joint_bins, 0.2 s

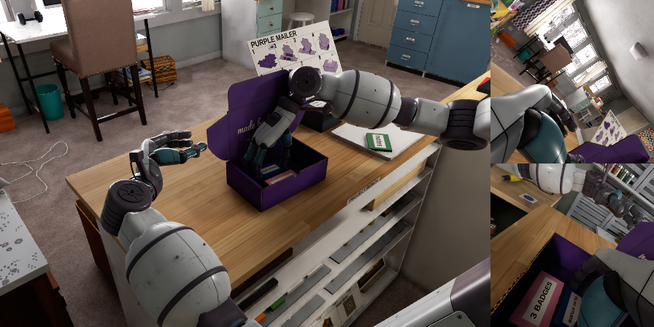R joints 59 24 -46 89 70 -76 -38, 699 8 37, 0 1 -100, 16 99 1, 66, tips 21 13 153, 30 100 155, 6 100 155. L joints 36 27 -1 86 100 -60 25, 760 218 179, -5 -100 -5, -100 5 8, 40, tips 21 -28 153, 30 -88 154, 6 -88 154. Torso joints 532. Base. Camera 105 647 652, 61 -56 -57, -68 -74 0

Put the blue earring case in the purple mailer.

128 128 128 128 128 128 127 107 129 134 127 128 125 127 128 126 127 128 128 128 128 128 128 128 87 128 128 128 128 128 128 128 128 128 128 128 128 128
